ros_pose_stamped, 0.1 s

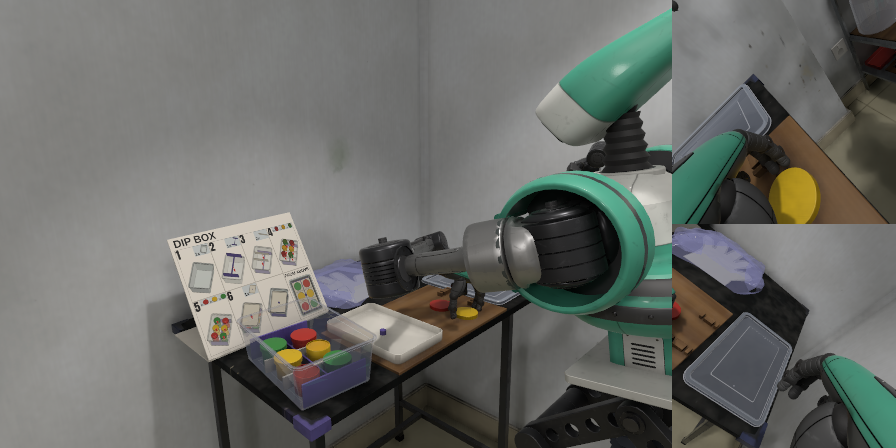R 353 -386 998, 1 -1 -100, 100 1 1, 66, tips 15 6 125, 24 88 126, 6 87 126, -10 40 66, -22 39 60. L 438 -127 811, 0 0 -100, 16 99 0, 68, tips 15 -5 124, 24 -88 126, 7 -88 125, -10 -40 66, -21 -39 60. Base. Camera -221 845 1341, 74 -62 -24, -65 -76 -5
right_pose: {position: {x: 0.3531, y: -0.3857, z: 0.9983}, orientation: {x: 0.704, y: 0.711, z: 0.002, w: 0.006}}
right_gripper: {position: 0.0662}
right_thumb: {thumb_x: 0.0153, thumb_y: 0.0061, thumb_z: 0.1247}
right_index: {index_x: 0.0240, index_y: 0.0875, index_z: 0.1259}
right_middle: {middle_x: 0.0063, middle_y: 0.0872, middle_z: 0.1257}
right_ring: {ring_x: -0.0099, ring_y: 0.0401, ring_z: 0.0662}
right_little: {little_x: -0.0215, little_y: 0.0386, little_z: 0.0596}
left_pose: {position: {x: 0.4381, y: -0.1268, z: 0.8113}, orientation: {x: 0.078, y: 0.997, z: -0.002, w: 0.001}}
left_gripper: {position: 0.0676}
left_thumb: {thumb_x: 0.0151, thumb_y: -0.0054, thumb_z: 0.1244}
left_index: {index_x: 0.0238, index_y: -0.0881, index_z: 0.1256}
left_middle: {middle_x: 0.0067, middle_y: -0.0880, middle_z: 0.1252}
left_ring: {ring_x: -0.0099, ring_y: -0.0402, ring_z: 0.0665}
left_little: {little_x: -0.0214, little_y: -0.0392, little_z: 0.0600}
base: {forward: 0.0000, left: 0.0000, turn_left: 0.000}

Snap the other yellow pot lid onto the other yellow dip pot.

right_pose: {position: {x: 0.3535, y: -0.3859, z: 0.9980}, orientation: {x: 0.704, y: 0.711, z: 0.002, w: 0.006}}
right_gripper: {position: 0.0663}
right_thumb: {thumb_x: 0.0154, thumb_y: 0.0063, thumb_z: 0.1247}
right_index: {index_x: 0.0241, index_y: 0.0874, index_z: 0.1259}
right_middle: {middle_x: 0.0063, middle_y: 0.0873, middle_z: 0.1257}
right_little: {little_x: -0.0213, little_y: 0.0386, little_z: 0.0597}
left_pose: {position: {x: 0.4381, y: -0.1262, z: 0.8090}, orientation: {x: 0.078, y: 0.997, z: 0.001, w: 0.000}}
left_gripper: {position: 0.0600}
left_thumb: {thumb_x: 0.0151, thumb_y: -0.0114, thumb_z: 0.1244}
left_index: {index_x: 0.0237, index_y: -0.0831, index_z: 0.1256}
left_middle: {middle_x: 0.0067, middle_y: -0.0820, middle_z: 0.1252}
left_ring: {ring_x: -0.0099, ring_y: -0.0406, ring_z: 0.0663}
left_little: {little_x: -0.0211, little_y: -0.0392, little_z: 0.0602}
base: {forward: 0.0000, left: -0.0002, turn_left: 0.000}
